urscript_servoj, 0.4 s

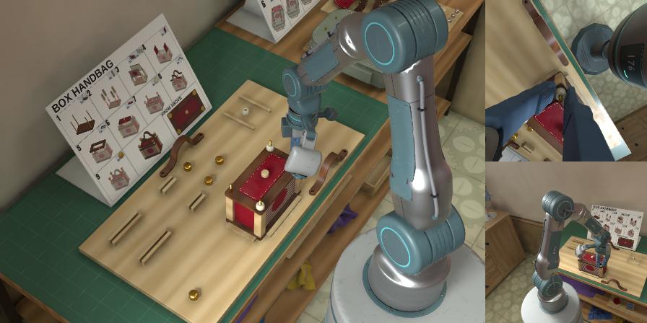R joints 14 16 131 4 38 -67, 392 -75 141, -6 6 -100, -76 65 9, 19. Torso joints 176. Camera -260 774 1404, 45 -46 -76, -71 -70 0
servoj([0.2359, 0.2729, 2.2862, 0.0758, 0.6589, -1.1634])
rq_move(200)
set_torso([0.176])

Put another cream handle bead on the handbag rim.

servoj([0.2362, 0.2616, 2.2867, 0.0765, 0.6708, -1.1645])
rq_move(161)
